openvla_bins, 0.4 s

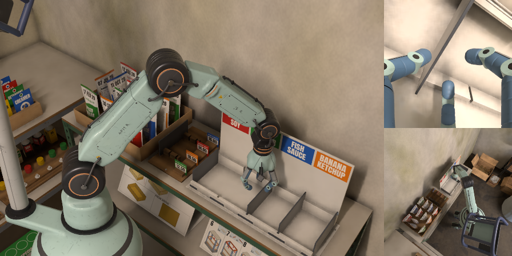R 221 185 1411, 2 78 63, -77 -39 50, 47, tips 0 -31 147, 28 16 146, -27 16 146. Base. Camera 1146, -1 -77 -64

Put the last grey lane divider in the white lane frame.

76 99 157 128 127 129 85 128 128 128 128 128 128 128 128 128 128 128 128
